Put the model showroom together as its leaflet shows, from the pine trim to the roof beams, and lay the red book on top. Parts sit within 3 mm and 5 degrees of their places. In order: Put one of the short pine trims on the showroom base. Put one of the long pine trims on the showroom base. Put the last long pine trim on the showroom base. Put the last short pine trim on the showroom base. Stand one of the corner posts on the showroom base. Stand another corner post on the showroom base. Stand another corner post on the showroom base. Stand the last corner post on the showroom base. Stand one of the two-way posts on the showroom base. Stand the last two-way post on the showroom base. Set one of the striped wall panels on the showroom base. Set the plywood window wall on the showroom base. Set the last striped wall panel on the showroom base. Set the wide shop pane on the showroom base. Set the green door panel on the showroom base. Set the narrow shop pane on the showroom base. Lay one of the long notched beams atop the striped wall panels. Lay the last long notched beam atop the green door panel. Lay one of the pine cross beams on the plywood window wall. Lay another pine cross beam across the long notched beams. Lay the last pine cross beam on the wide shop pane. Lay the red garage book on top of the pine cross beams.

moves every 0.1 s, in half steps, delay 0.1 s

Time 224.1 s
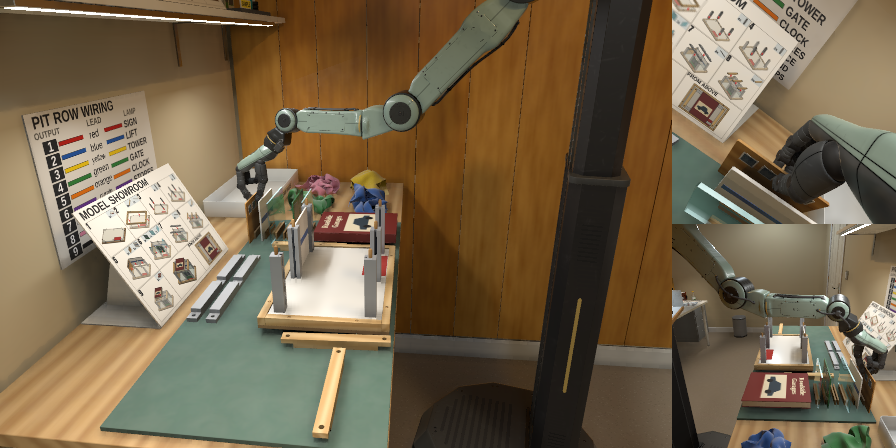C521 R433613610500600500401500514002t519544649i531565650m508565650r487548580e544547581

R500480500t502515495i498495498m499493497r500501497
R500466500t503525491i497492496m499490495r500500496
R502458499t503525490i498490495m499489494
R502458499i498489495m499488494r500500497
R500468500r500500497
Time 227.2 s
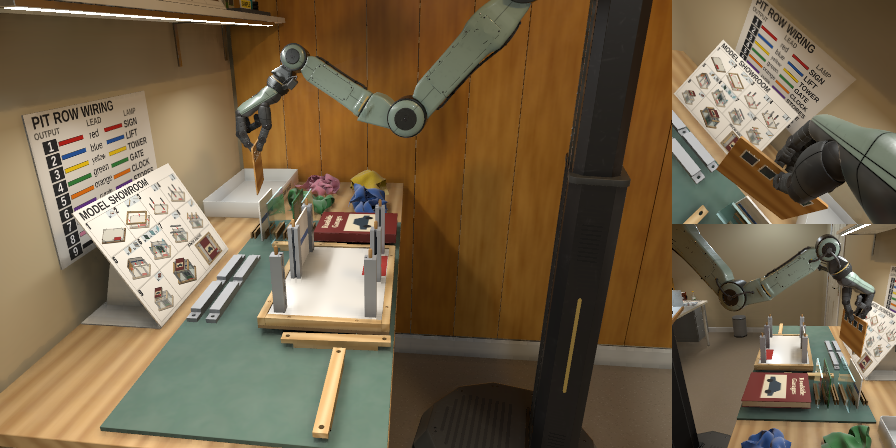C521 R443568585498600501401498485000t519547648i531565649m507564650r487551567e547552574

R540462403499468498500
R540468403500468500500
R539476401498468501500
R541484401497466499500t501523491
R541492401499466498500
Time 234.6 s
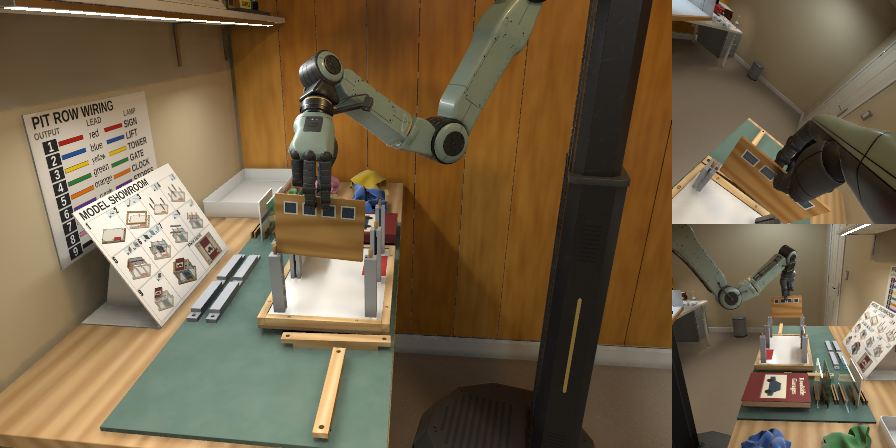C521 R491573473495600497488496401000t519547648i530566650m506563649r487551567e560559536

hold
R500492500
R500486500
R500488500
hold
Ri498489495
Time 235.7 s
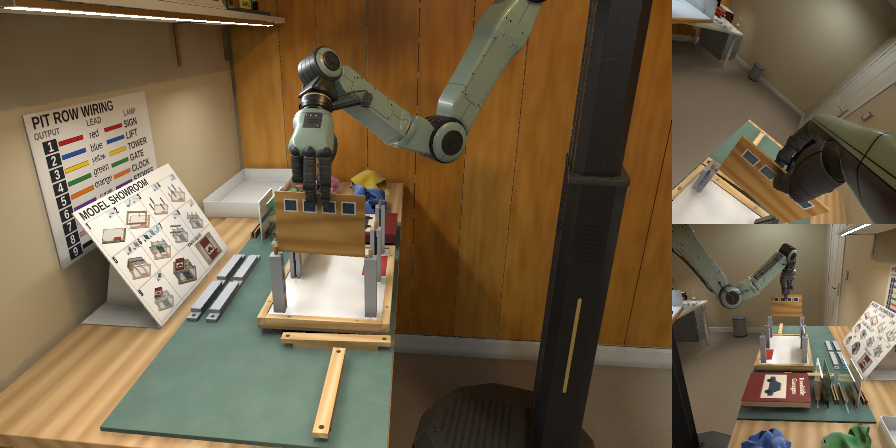C521 R491572472498600496492496400000t519547648i530565649m506564649r487551567e557557536

hold
hold
hold
hold
hold
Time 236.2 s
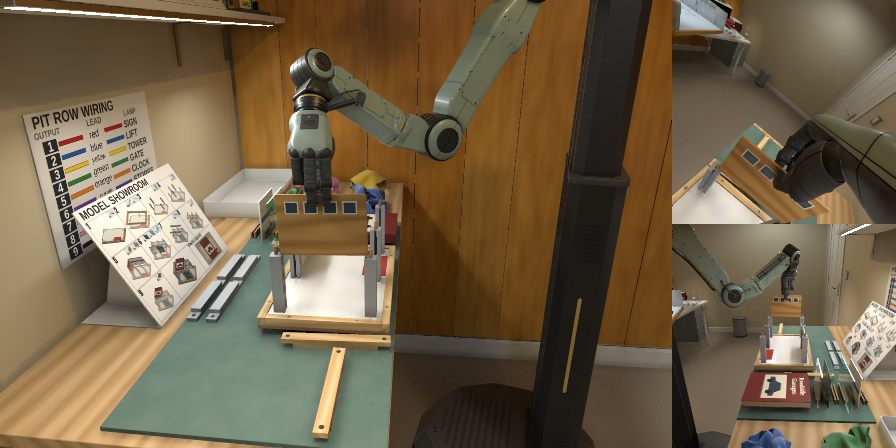C521 R491572472500600496495496400000t519547648i530565649m506564649r487551567e557557535

hold
R500500500501500502500t501523491i498489496
R502500499501502504500
hold
hold
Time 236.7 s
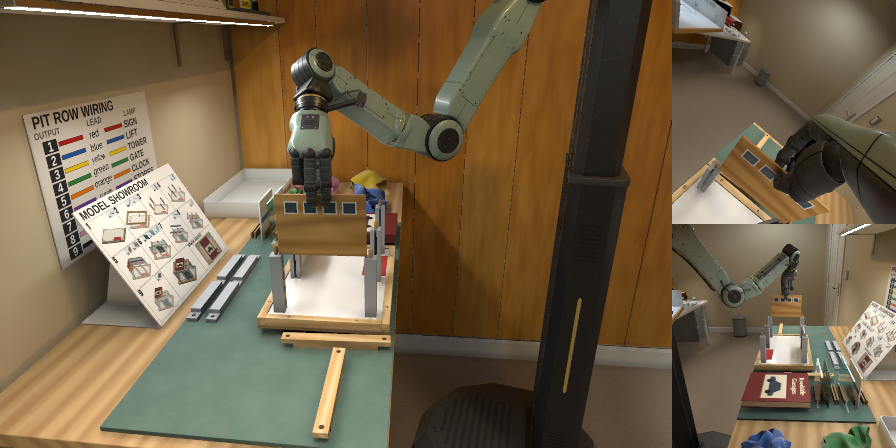C521 R491572472498600496494496400000t519547648i530565650m506564649r487551567e558557535

hold
hold
hold
hold
R500502500
R500506500
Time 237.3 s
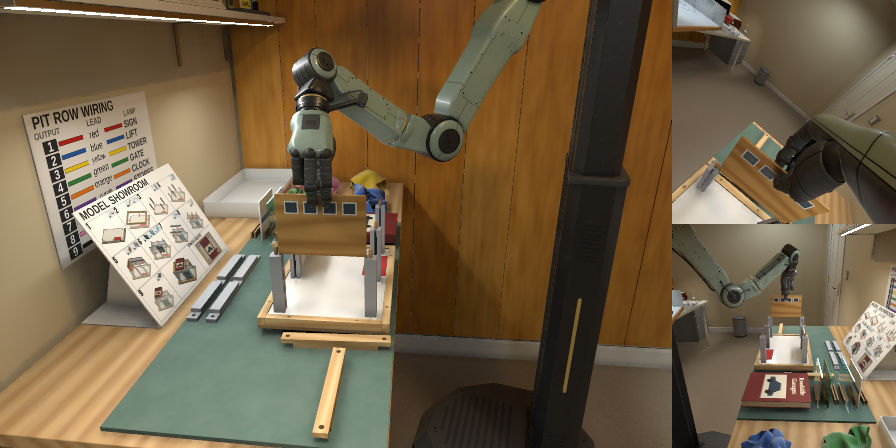C521 R491572472498600496494496400000t519547648i530565650m506564649r487551567e558557535

R501506502
R501506502
hold
R500500500
Rt500522491i498488495
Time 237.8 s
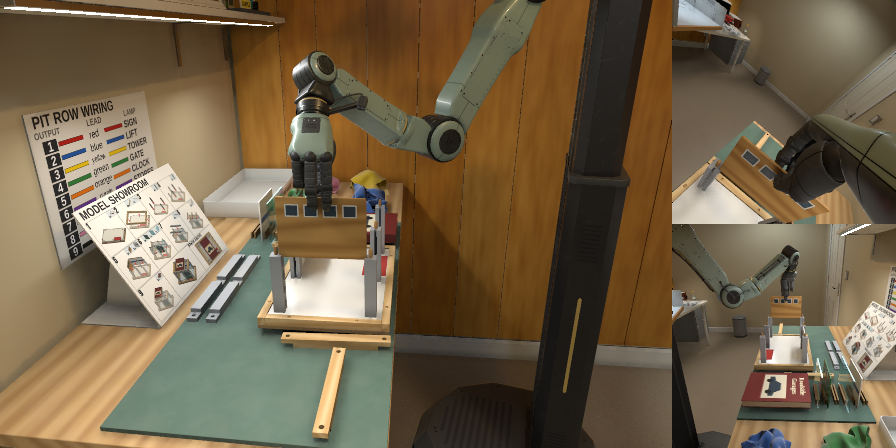C521 R491573472498600496494496400000t519547648i530565650m506564649r487551567e558558536

hold
hold
hold
hold
R500512500
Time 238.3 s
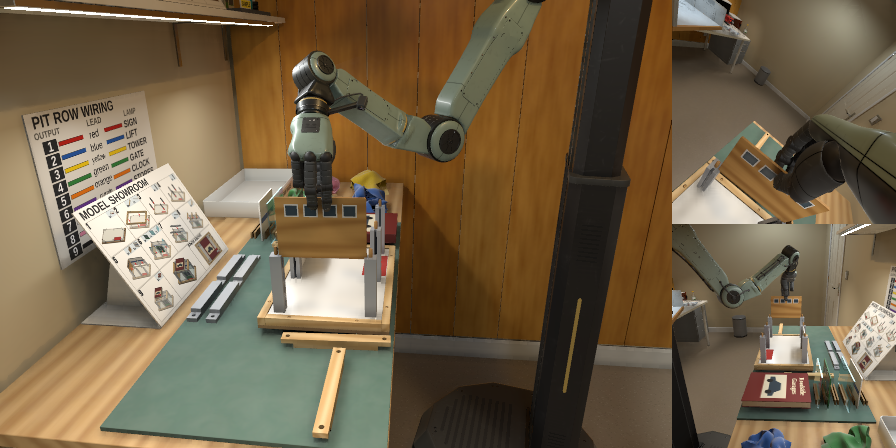C521 R491573472498600496494496400000t518547648i531565650m506564649r487551567e558557536

R500528500
R501542502498500501500
R501550502
R501556502
R501556502
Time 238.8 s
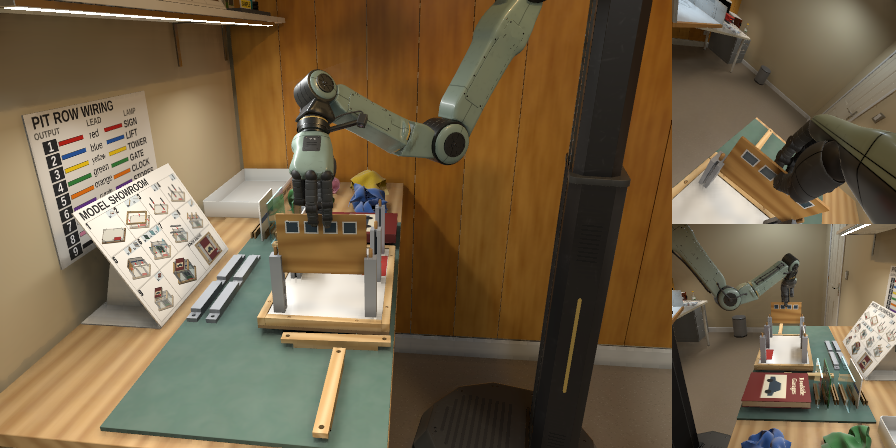C521 R491585473498600496494496400000t518547648i531565650m506564649r487551567e562560538

R501556502
R501556502
R501554502497500499500
R500548500
R500538500
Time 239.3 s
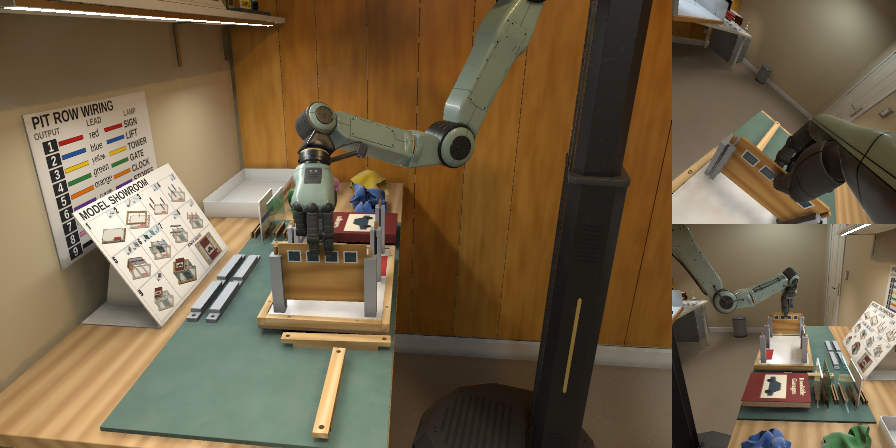C521 R491600473499600495494495400000t518547648i531565650m506564649r487551567e566562539

R503526501
R503516501
R500510500t500517494i498491497m500491496
Rt500506498i499497499m501497498
Rt500499500i500501500m500501500
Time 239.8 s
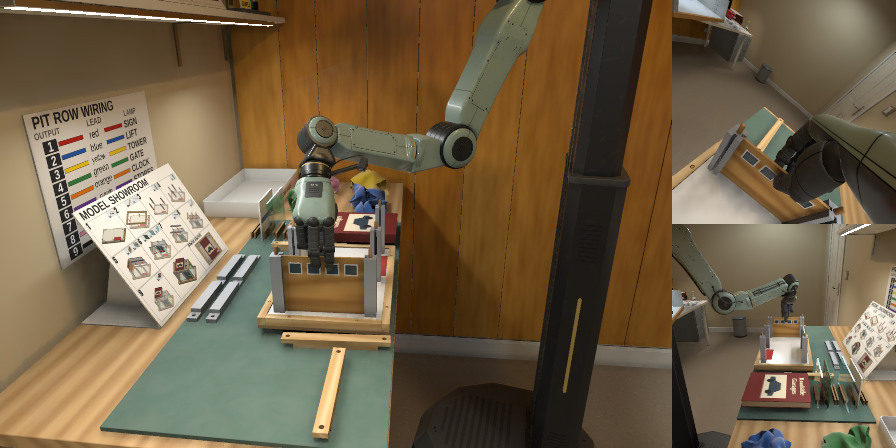C521 R491605473499600494494494400000t518547648i531565650m506564649r487551567e566563540

hold
R500502500i500501500m499501500
Rt500499500i500501500
Rt500497500i500503500m500503500
Rt500493500i500507500m500508500r500499504
Ri500506500m501507500r500497507
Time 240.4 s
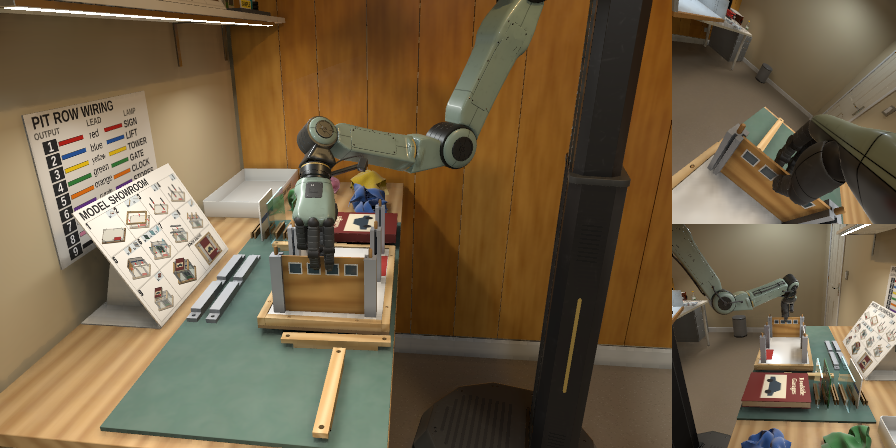C521 R491605473499600495494495400006t518543649i531569650m506567649r487551567e567563540

Rt501497500m502505500r500497508
R500498500r500499507
R500488500r500500505
R499476503500502500500r500500504
R496462512500504500500
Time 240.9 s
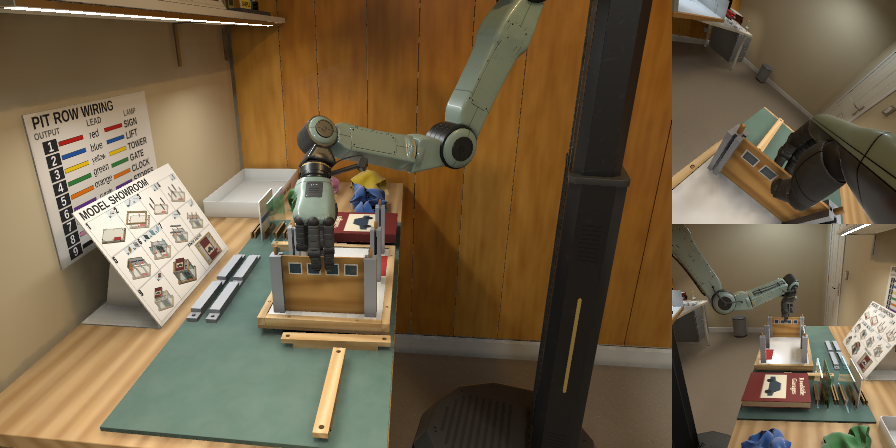C521 R491603473499600495493494400016t519539649i531574650m508574649r487548578e566563540

R492452524500508500500t500502500i500499500m500499500
R483452548502516499500t500501500
R476460570502524499500t501506498i499497499m500498499r500500499
R471468585499528498500t500501500i500499500m500499500r500501500
R469478592501532497500m500501500
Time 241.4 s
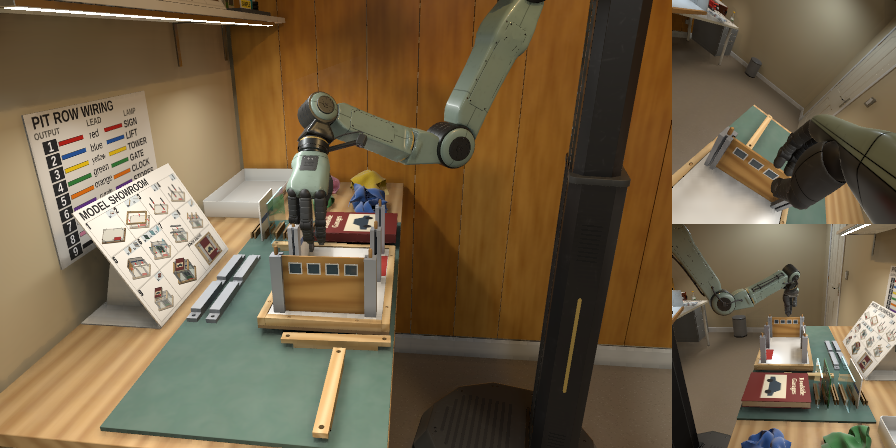C521 R486592485498600495479495402011t520542648i530572649m508572649r487548579e567564545

R466488595501534497500t500505498i500498499m500498499r500500499
R466496595502534499500t501514496i499493498m500493498r500500496
R466500597502534499500t500500501i500498501m500498501r500500501
R466500597502532499500t500497501i500502501m500502501r500500501
R464500597502532499500t500503499i500498499m500499499r500500499
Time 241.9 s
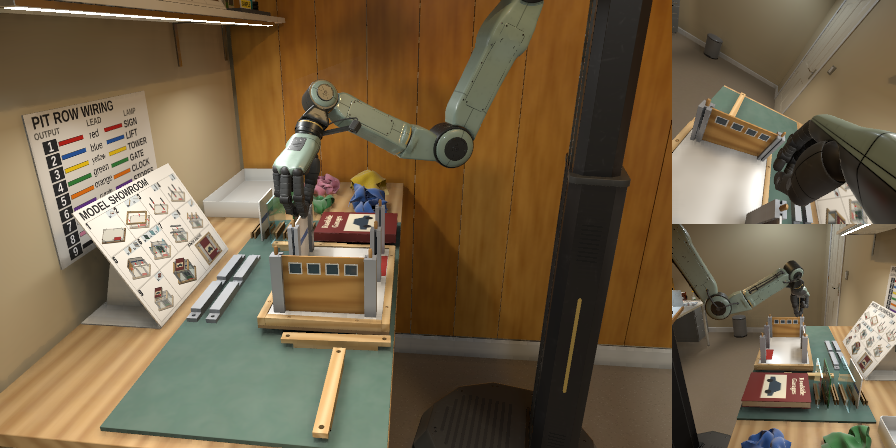C521 R477589512498600496449495414002t520548647i530569650m508569649r487549578e568565554

R464500597502534499500t500496501i500501500m500500501r500500501
R464500597502534499500
R466500597502534499500
R467500599504534499500
R466502597504534499500
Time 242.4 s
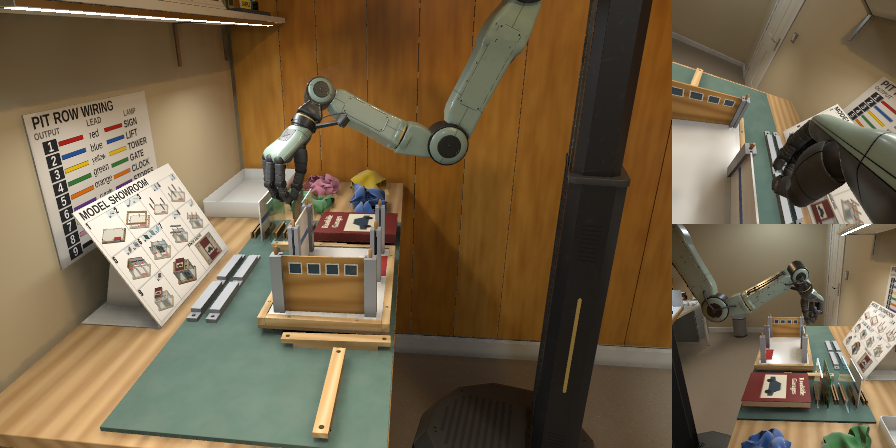C521 R467589539498600497424497435008t520543648i530570650m508570650r487549580e567565561

R464502597502534499500
R464504596502534499500
R464508596502534499500
R466514595502534499500
R466518595503532501500
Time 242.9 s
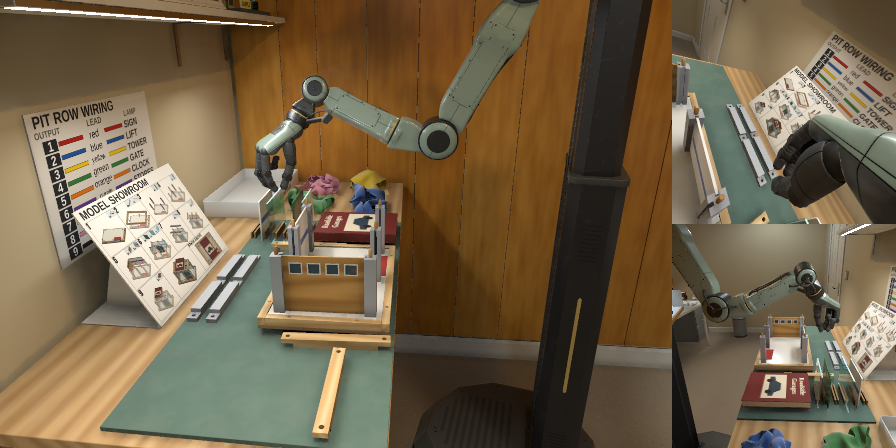C521 R457591566499600498407498463009t520542649i530570650m508570650r487549580e563562568

R466522595503532501500
R466524595502534499500
R467524592502534499500
R467526592504532501500
R468526590504530501500
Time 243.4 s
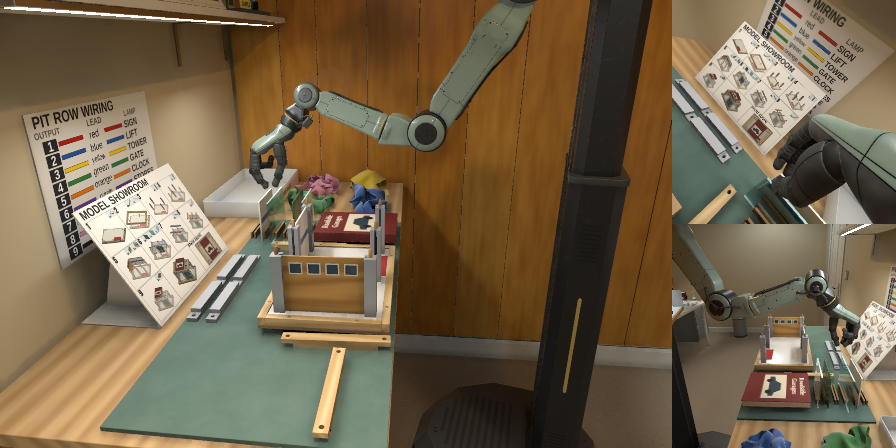C521 R448597592500600498400500494009t520542649i530570650m508570650r487549580e557558575

R472528576503526501500
R476530559503522501500
R485528535503514501500
R493520515503506501500
R499512503
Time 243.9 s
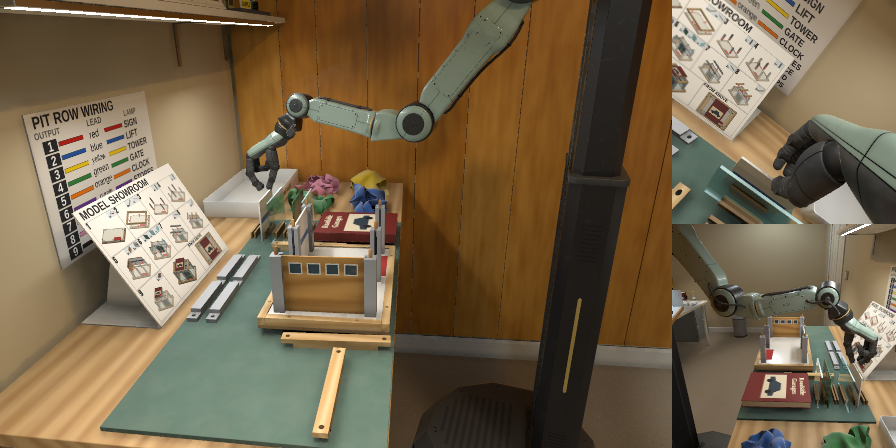C521 R442604609500600499401500513009t520542649i530570650m508570650r487549580e552554579

hold
hold
hold
R500506500
R497514499
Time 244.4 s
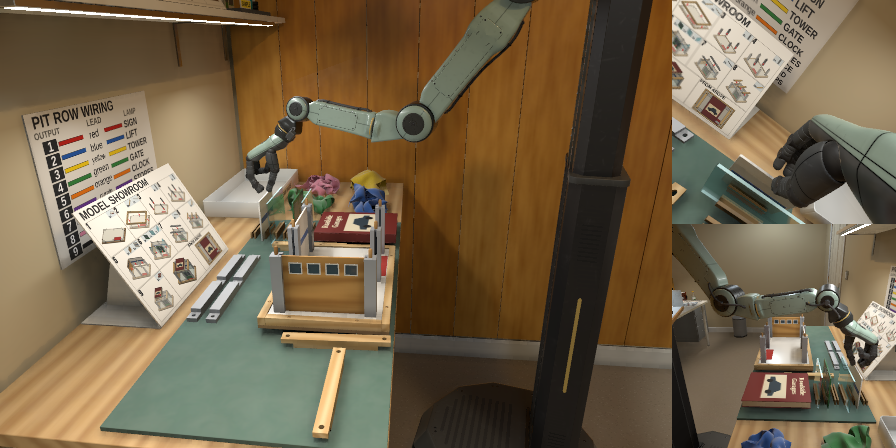C521 R442606609500600500401500513009t520542649i530570650m508570650r487549580e553554579

R497520499
R497520499500502500500
R500520500
R500522500
R500518500
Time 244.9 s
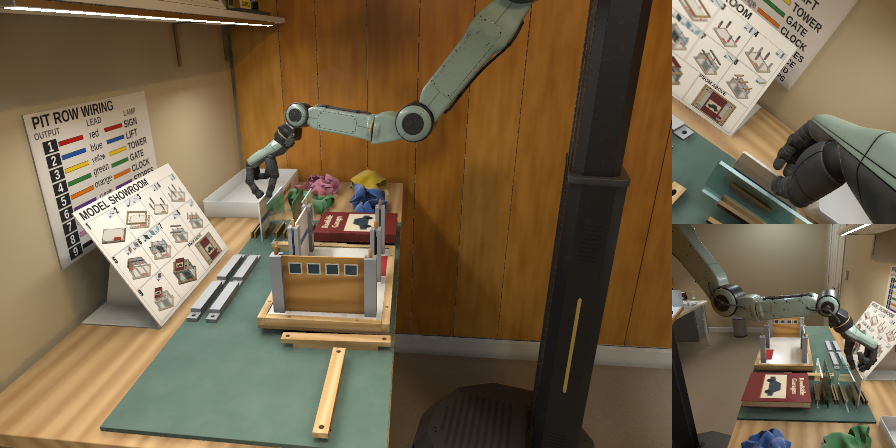C521 R441611609500600500401500514009t520542649i530570650m508570650r487549580e552554579

R500514500
hold
hold
hold
Rt500503500i500497500m500496499
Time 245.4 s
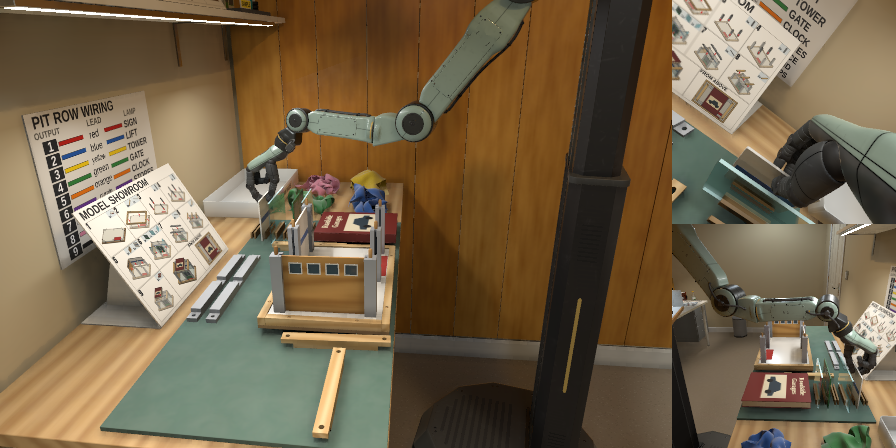C521 R441613609500600500401500514009t520542649i530570650m508570650r487549580e552554579

Rt500505500i500496500m500494499
Ri500495500m500495500
Rt500502500i500495500m500496500
Rt500499500i500495500m500501500
Rt501510497i499497499m500496498r500500499
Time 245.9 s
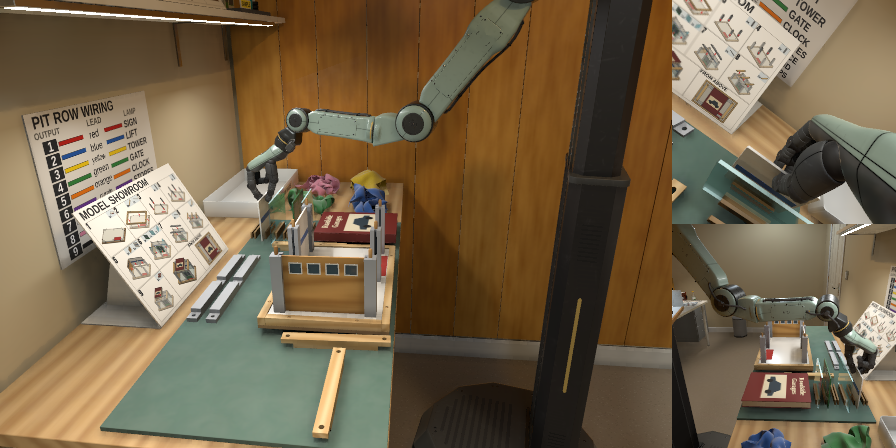C521 R441613609500600500401500514002t520544649i531565650m508565650r487549580e552554579

Rt502520493i498494497m499492496r500500496
Rt503527489i498491495m499488494
R500496500i498489495r500500496
R500484500m499488494r500500497
R500470500r500500497
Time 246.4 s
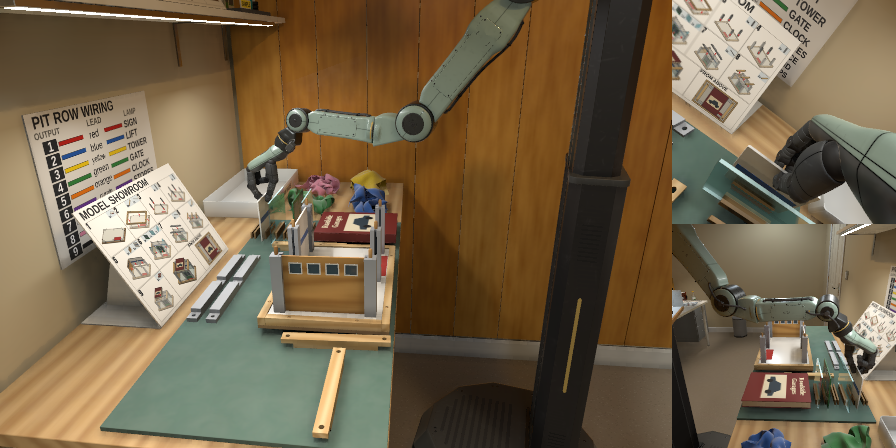C521 R441613609500600500401500514000t520547648i531565650m508565650r487549575e553554579

R500460500r500500497
R500458500r500501497
R500462500
R500474500r500501497
hold
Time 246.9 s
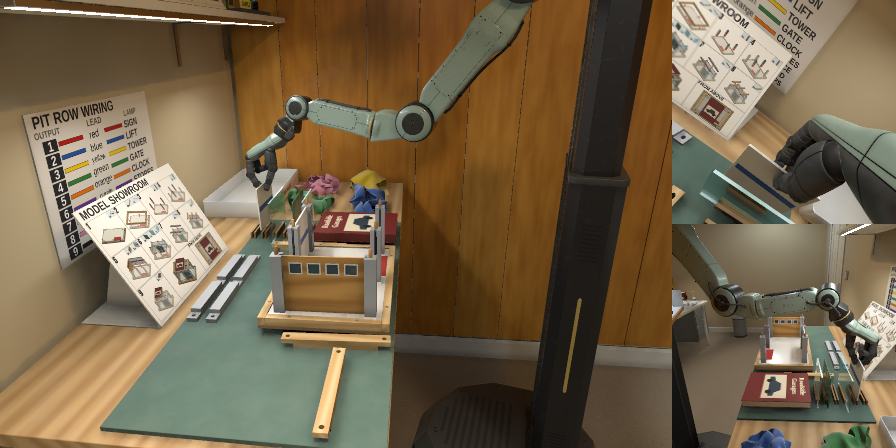C521 R441603609499600500401499514000t520548648i531565650m507565650r487550571e552554579

hold
Ri497488495r500501498
hold
hold
R500482500
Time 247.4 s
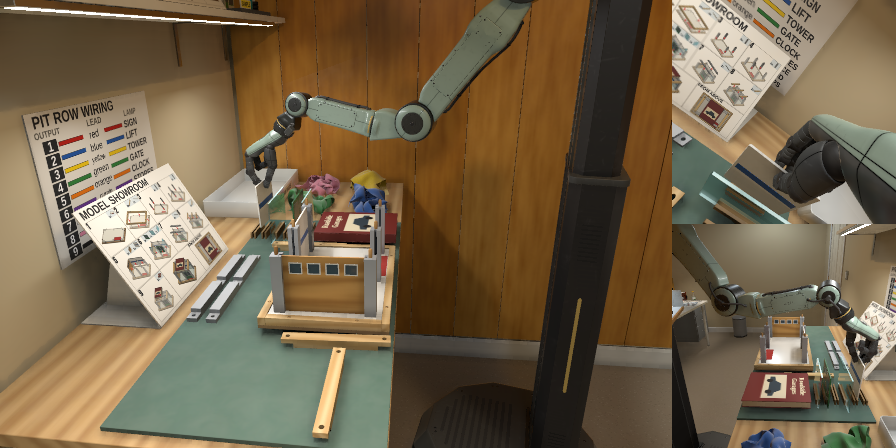C521 R441602609500600500401500514000t520548648i530565650m507564650r487551567e552554579

R500464500
R500450500
R502442499
R500436500t502523491r500501500
R500436500
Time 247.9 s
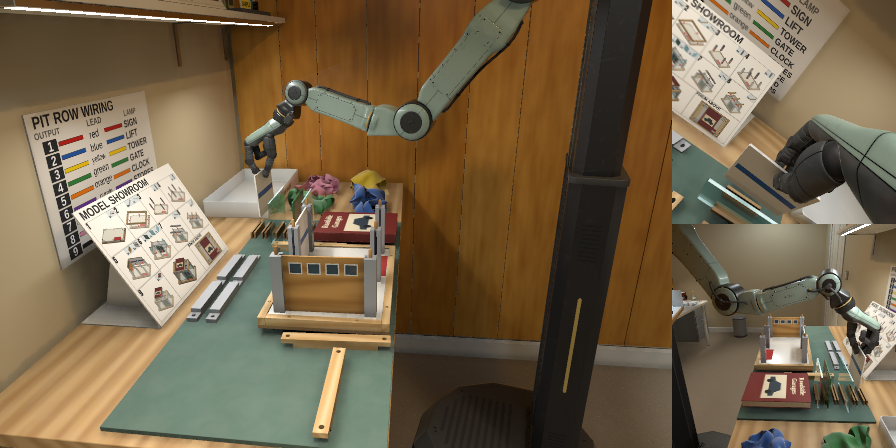C521 R441590609499600500401499514000t520548648i530565650m507564650r487551567e550553580

R500446500
R500460500
R500478500
hold
hold
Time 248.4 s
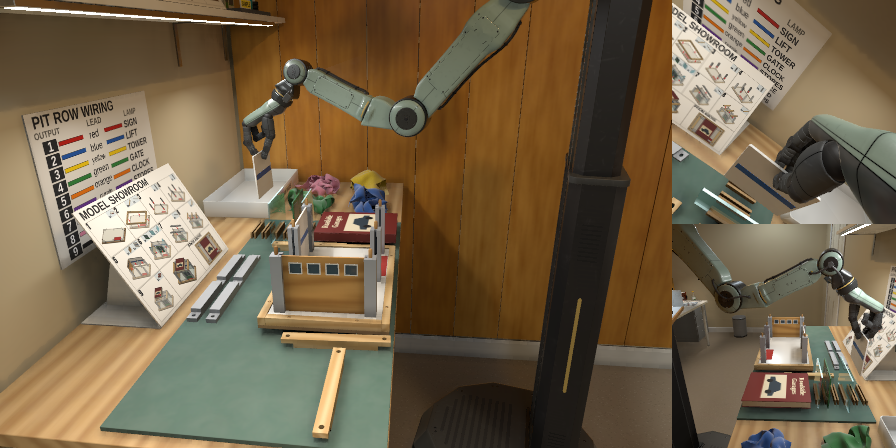C521 R442580609500600500401500514000t520547648i530565650m507564650r487552567e548551580

R503490484
R507478466
R514466444
R518456426500498500500
R521452414
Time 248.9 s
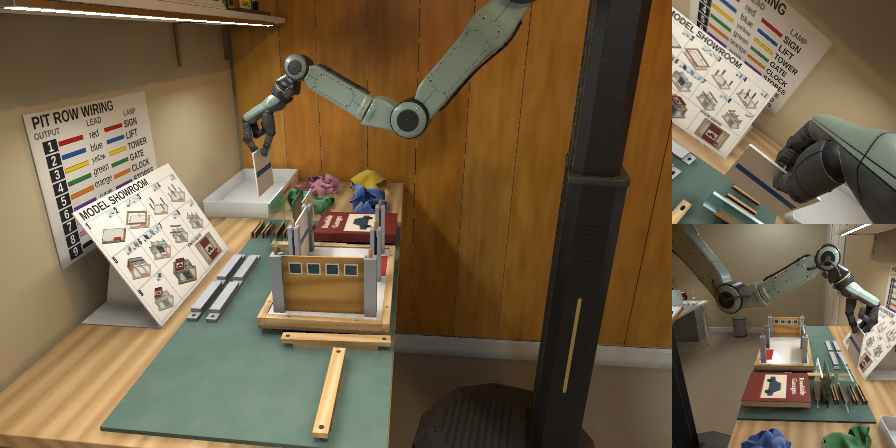C521 R444574600499600500401499514000t519547648i530565650m507564650r487552567e549553575

R521452410500500500500
R521456410
R523458409
R522464405500498500500
R523474403
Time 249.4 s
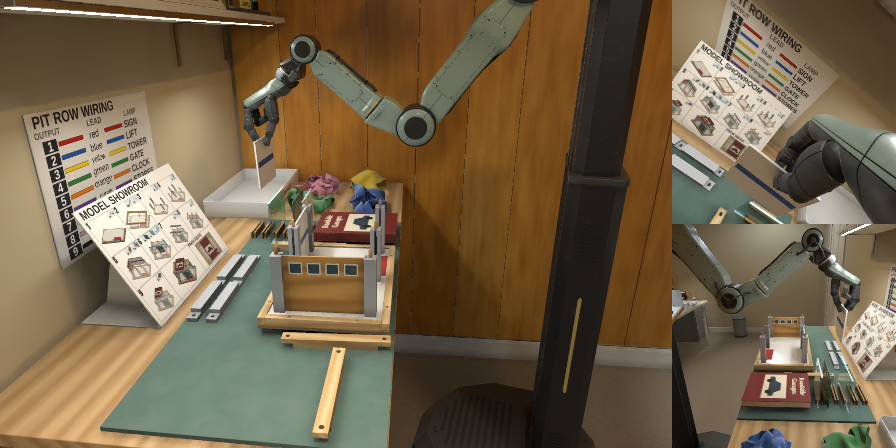C521 R450562575498600501401498514000t519547648i530565650m507564650r487552567e551555564

R524486400
R524494400
R524498400500500500500
R523498398
R525504398500498500500
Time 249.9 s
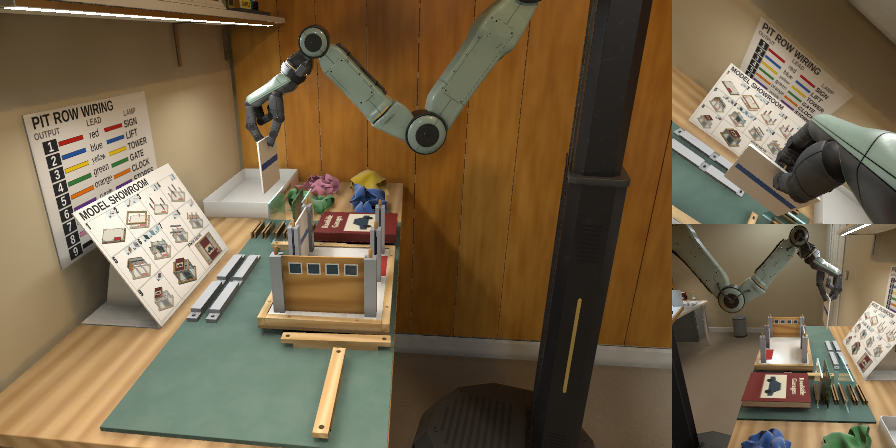C521 R456559547497600501401497514000t519547648i530565650m507564650r487552567e554558552

R524508400
R525514402
R524516400501500502500
R522518401
R525516402
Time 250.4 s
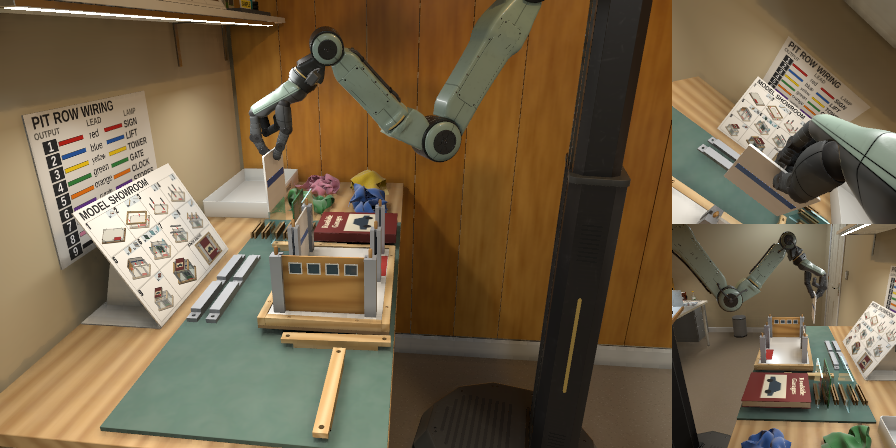C521 R463562520496600502401496513000t519547648i530565650m507564650r487552567e560560540

R524514405498498501500
R522516412
R517520435
R510526456
R505526479
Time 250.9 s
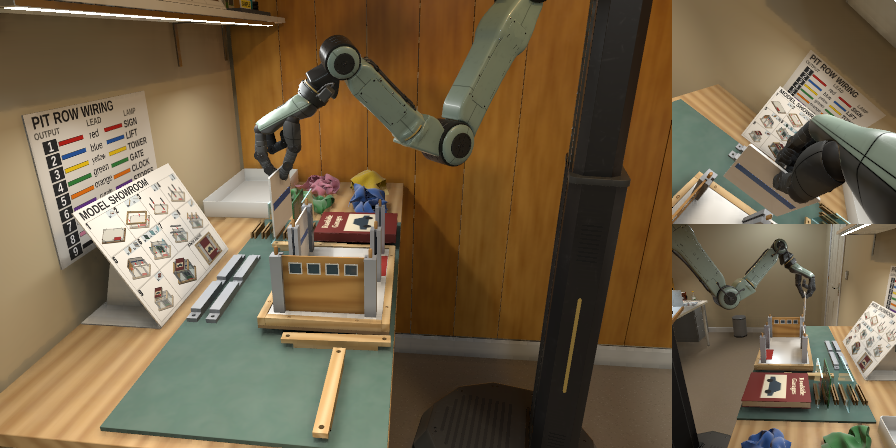C521 R469567497496600502401496512000t520547648i530565650m507564650r487552567e564560532

R502520493t501523491m500488494
R500510500
R500502500
hold
R502500499501500502500
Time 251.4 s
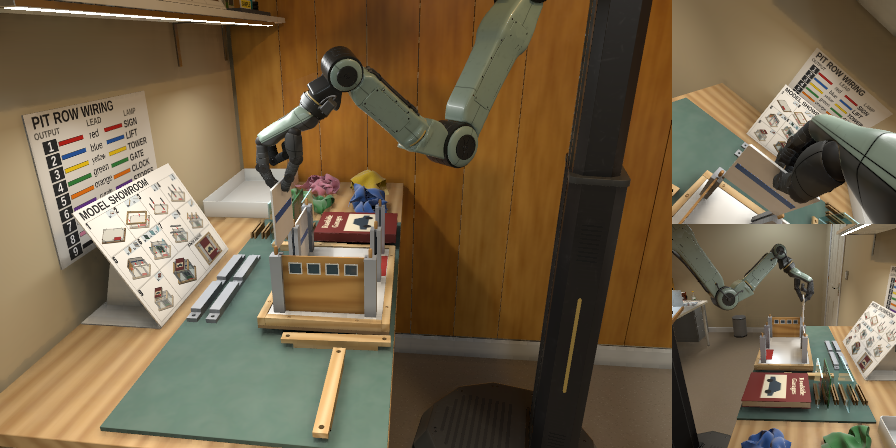C521 R469571495496600502401496512000t520547648i530565650m509564650r487552567e565560532

hold
hold
hold
R499502503
R499504504502498499500
hold
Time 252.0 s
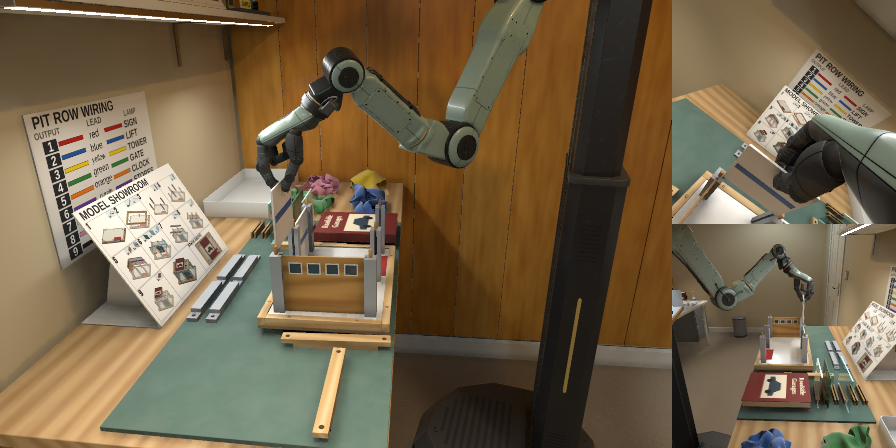C521 R469571495495600502401495512000t520547648i530565650m509564650r487552567e566561532

hold
hold
R500500500
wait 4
R502498499
hold
hold
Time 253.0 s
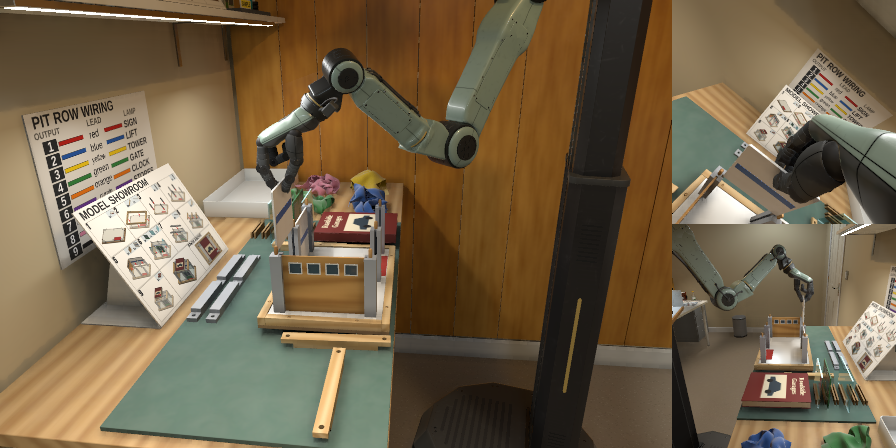C521 R469571496495600503401495511000t520547648i530565650m509564650r487552567e566561532

R500498500
hold
hold
R500500500
hold
hold
R500500500498498501500m498487493
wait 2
R502498499
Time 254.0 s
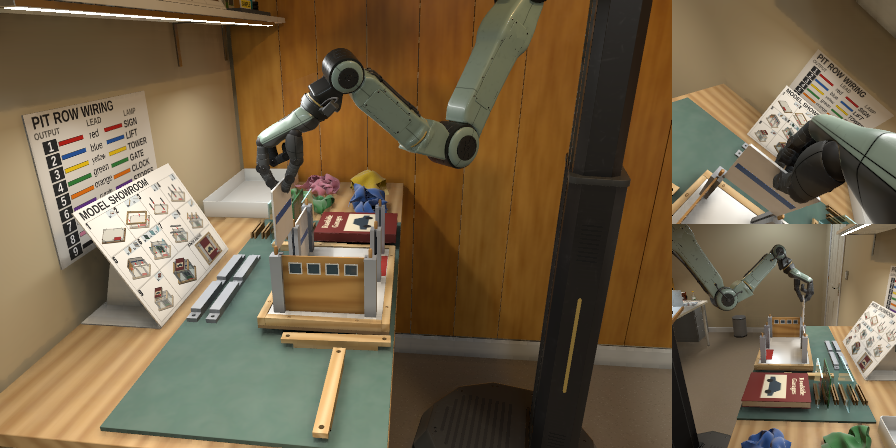C521 R469572495495600502401495511000t519547648i530565650m507564649r487552567e566561533

hold
hold
hold
R501500502500498500500
R501500502498496501500
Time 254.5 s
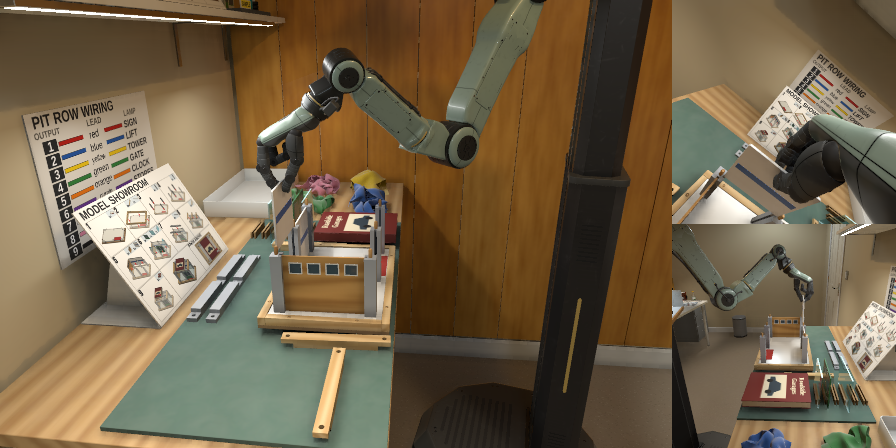C521 R470571495495600502401495510000t519547648i530565650m507564649r487552567e566561533

hold
hold
R500500500
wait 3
R500502500
R500504500
R500506500
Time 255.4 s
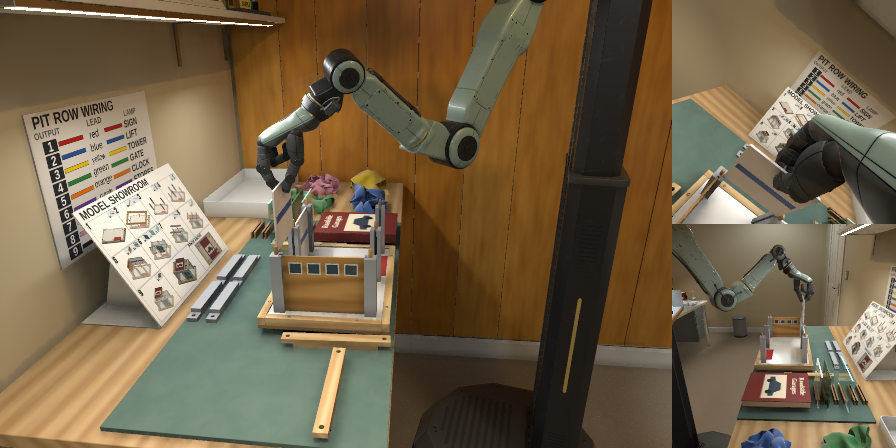C521 R470572495495600501401495509000t519547648i530565650m507564649r487552567e567561533

R500506500
hold
hold
R501500502
hold
hold
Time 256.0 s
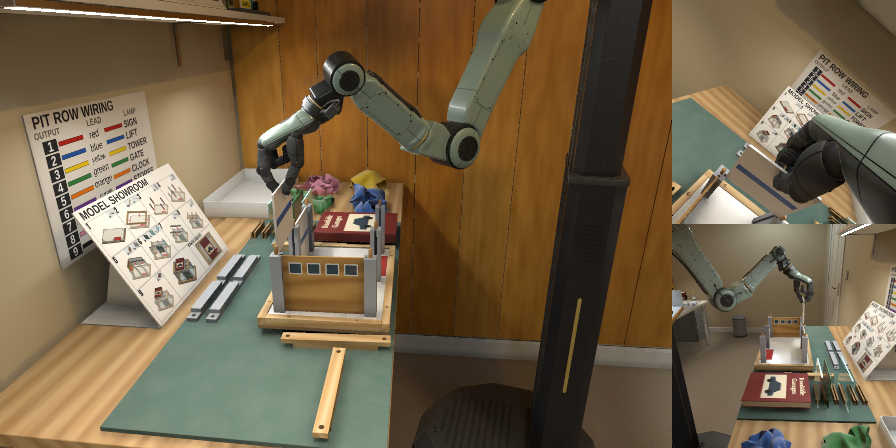C521 R470573495495600501401495509000t519547648i530565650m507564649r487552567e567561534

hold
R500494500
R500488500
hold
R500496500
hold
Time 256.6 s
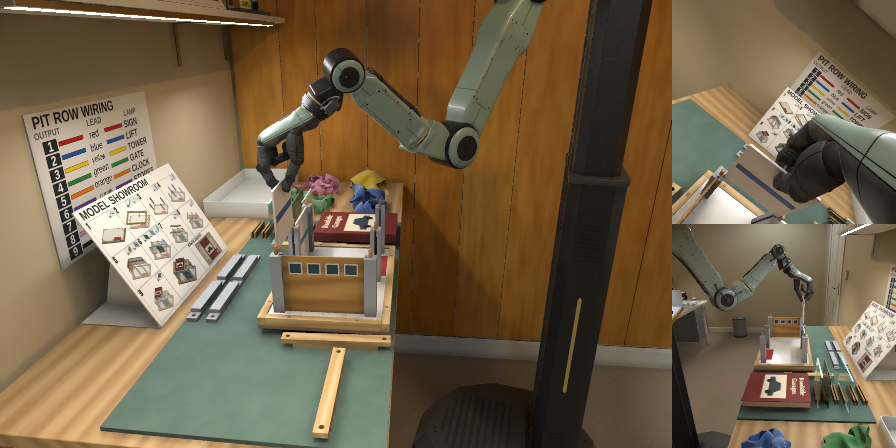C521 R470571495495600501401495509000t519547648i530565650m507564649r487552567e566561533

hold
hold
hold
R500500500497500499500
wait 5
R500504500
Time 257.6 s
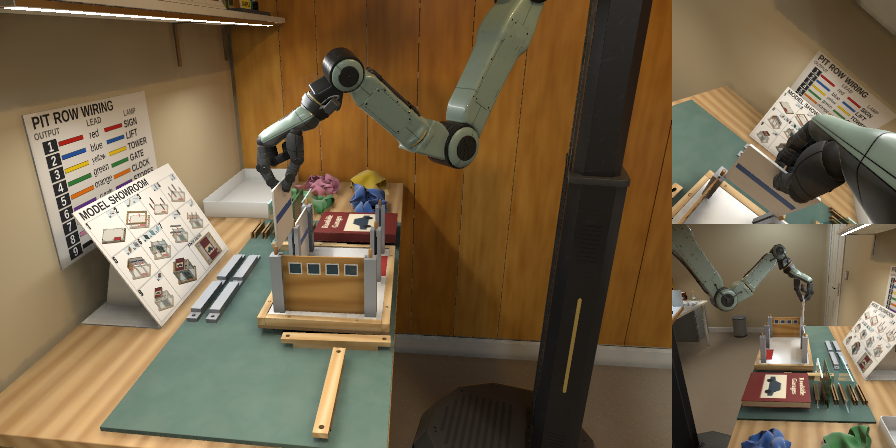C521 R470571495495600500401495509000t519547648i530565650m507564649r487552567e566561533

R501508502
R503508501
R500506500
Rt500522491
hold
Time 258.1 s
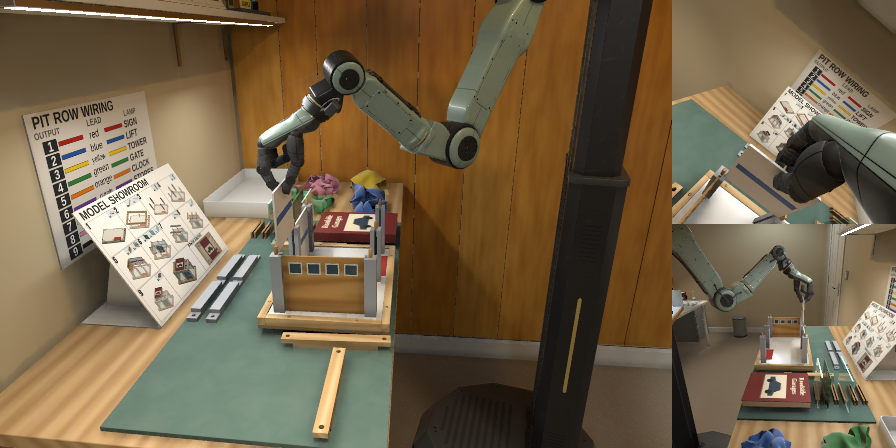C521 R470572495495600500401495509000t519547648i530565650m507564649r487552567e567561534

hold
hold
hold
hold
R503492501
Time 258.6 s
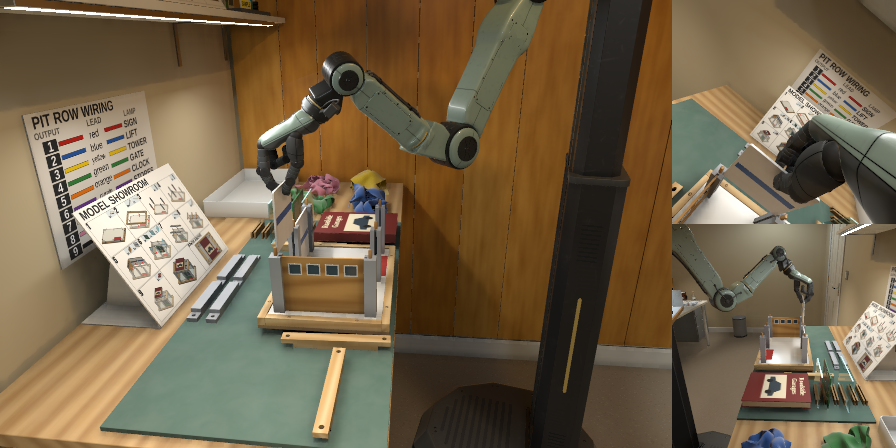C521 R470573495495600500401495509000t519547648i530565650m507564649r487552567e567562534

R502486499
R499488498
hold
hold
R501500502
hold
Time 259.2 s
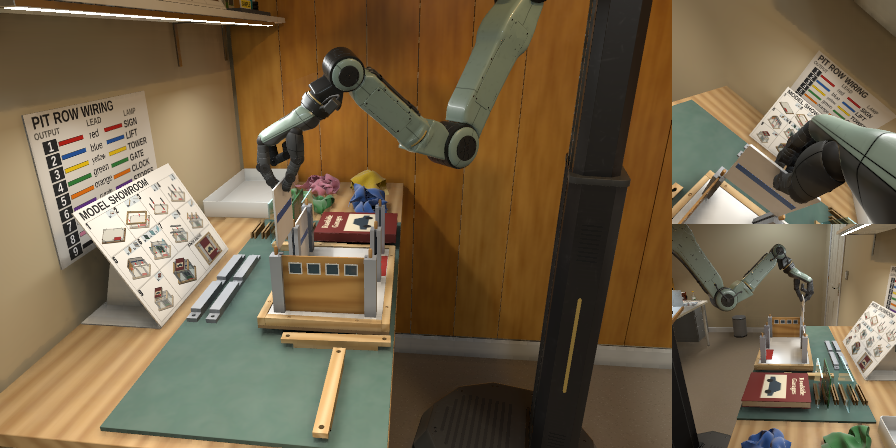C521 R470571495495600500401495509000t519547648i530565650m507564649r487552567e566561533

hold
hold
R498502501
R498504501502500499500
hold
hold
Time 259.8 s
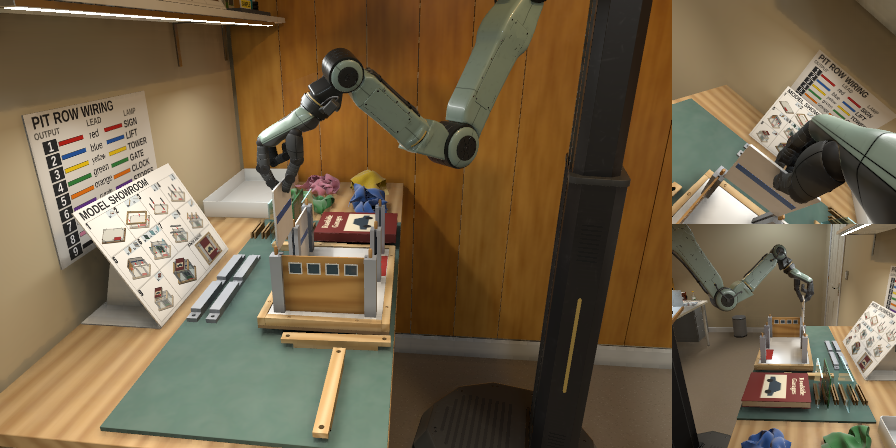C521 R469572496496600501400495509000t519547648i530565650m507564649r487552567e566561533

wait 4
R500498500500502500500
hold
hold
R500500500
hold
hold
R500502500
R500506500
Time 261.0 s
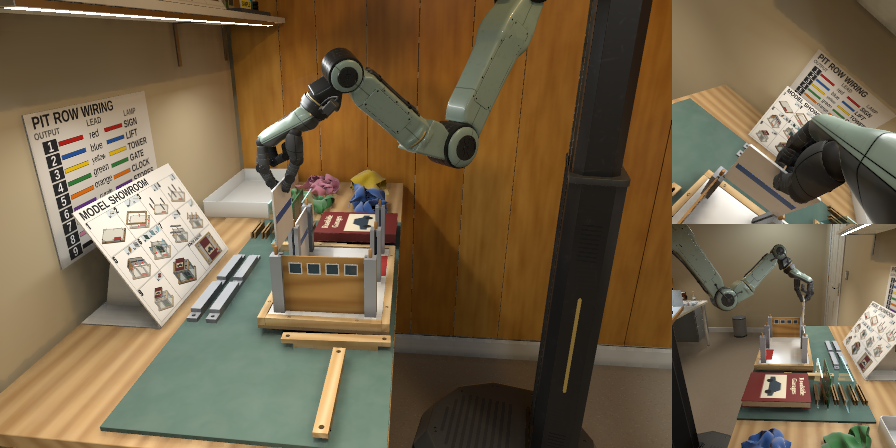C521 R469572495496600501401495510000t519547648i530565650m507564649r487552567e566561533

R500506500
R500506500
hold
hold
hold
